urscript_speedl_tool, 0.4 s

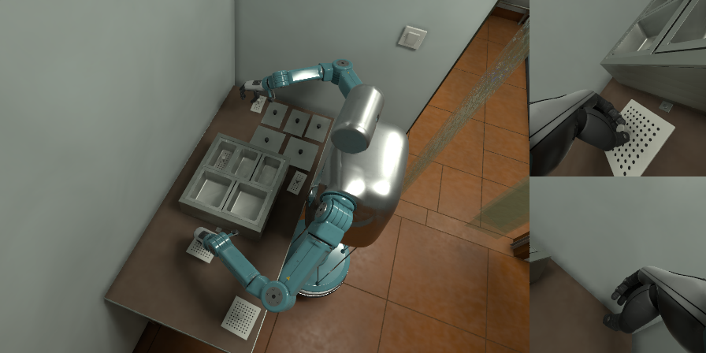R 6 1218 1165, -20 98 8, -91 -21 35, 29, tips 15 25 125, 21 69 126, 4 68 125. L -149 1357 487, 0 100 0, 78 0 -63, 11, tips 15 -35 124, 21 -62 125, 4 -59 125. Base. Camera 1426, 6 86 51, 100 -7 0

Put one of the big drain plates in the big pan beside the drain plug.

speedl(in_tool([0.000, 0.000, 0.000, 0.00, 0.00, 0.00]), a=5) # right
rq_move(178) # right
set_thumb([0.000, 0.000, 0.000]) # right
set_index([0.000, 0.000, 0.000]) # right
set_middle([0.000, 0.000, 0.000]) # right
speedl(in_tool([0.029, -0.017, -0.222, 0.00, -0.01, 0.00]), a=5) # left
rq_move(255) # left
set_thumb([0.002, -0.014, -0.003]) # left
set_index([-0.001, 0.006, -0.003]) # left
set_middle([0.000, 0.004, 0.000]) # left
set_base([0.000, 0.000, 0.000])
